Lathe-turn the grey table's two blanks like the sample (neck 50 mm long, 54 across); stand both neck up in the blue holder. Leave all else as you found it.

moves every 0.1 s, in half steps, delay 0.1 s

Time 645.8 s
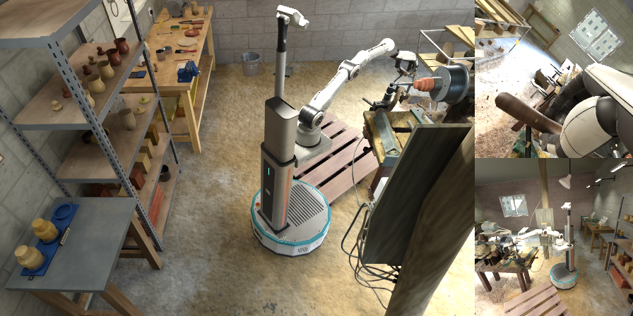C546 R783780712533594494594468512026t521538677i530586678m506585678r483581672l461583655e652728638

hold
hold
hold
hold
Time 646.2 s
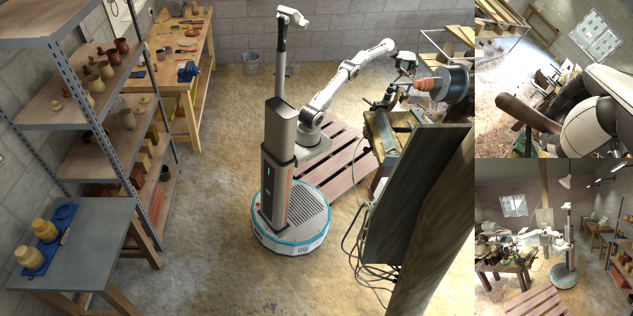C546 R783780712533594494594468512026t521538677i530586678m506585678r483581672l461583655e652728638

hold
R503496487
hold
hold
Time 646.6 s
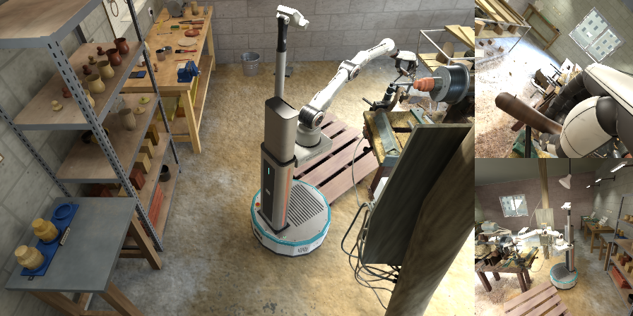C546 R783780712533594494594468512026t521538677i530586678m506585678r483581672l461583655e652728638

hold
hold
hold
R500494487
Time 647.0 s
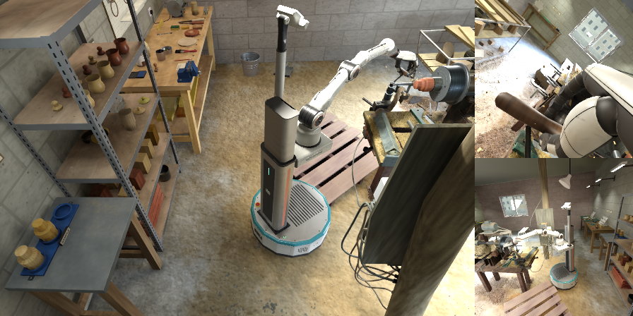C546 R783780712533594494594468512026t521538677i530586678m506585678r483581672l461583655e652728638

hold
R501494488500500500500
R503496487
hold
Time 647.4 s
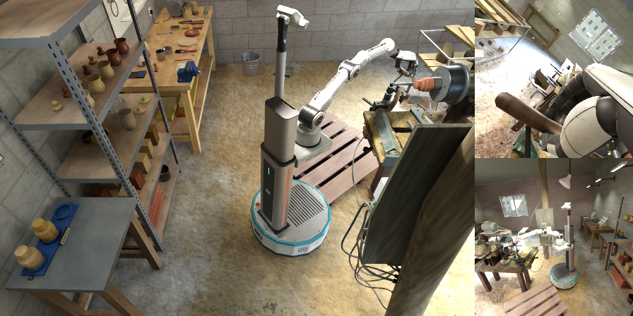C546 R783779712533594494594468512026t521538676i530586678m506585678r483581672l461583655e652728637

Rt494528491r500497499
hold
hold
hold
